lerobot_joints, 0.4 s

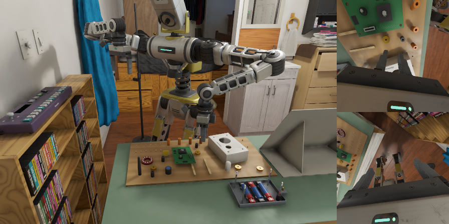R joints 110 41 -85 123 -67 96 -96, 320 -118 327, 0 0 -100, 0 -100 0, 110. L joints 70 88 -99 132 -112 71 -21, 269 341 84, 0 3 -100, -93 -36 -1, 28. Torso joints 418. Base. Camera 1013 748 569, -71 -58 -40, -63 78 0
{"right_j1.pos": 110.4, "right_j2.pos": 40.5, "right_j3.pos": -85.5, "right_j4.pos": 122.9, "right_j5.pos": -67.2, "right_j6.pos": 96.2, "right_j7.pos": -95.7, "right_grip.pos": 100, "left_j1.pos": 70.3, "left_j2.pos": 88.4, "left_j3.pos": -98.9, "left_j4.pos": 132.2, "left_j5.pos": -111.6, "left_j6.pos": 71.1, "left_j7.pos": -21.1, "left_grip.pos": 26, "t1.pos": 418.2, "forward.pos": 0.0, "left.pos": 0.0, "turn_left.pos": 0.0}

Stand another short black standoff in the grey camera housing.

{"right_j1.pos": 110.2, "right_j2.pos": 40.6, "right_j3.pos": -85.2, "right_j4.pos": 123.0, "right_j5.pos": -67.3, "right_j6.pos": 96.3, "right_j7.pos": -95.7, "right_grip.pos": 100, "left_j1.pos": 78.3, "left_j2.pos": 82.3, "left_j3.pos": -112.7, "left_j4.pos": 135.0, "left_j5.pos": -116.6, "left_j6.pos": 67.8, "left_j7.pos": -9.7, "left_grip.pos": 26, "t1.pos": 418.2, "forward.pos": 0.0, "left.pos": 0.0, "turn_left.pos": 0.0}
